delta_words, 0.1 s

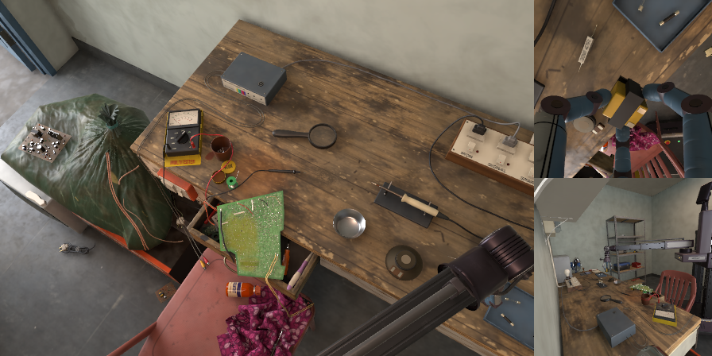R 341 950 219, 7 100 4, -43 7 -90, 44, tips 0 -23 145, 29 17 146, -29 16 146. Camera 1059, -9 88 46, 100 10 0

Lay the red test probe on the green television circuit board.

R left 15 away 24 ccw 1 close 15t500509496i478492491m521492493
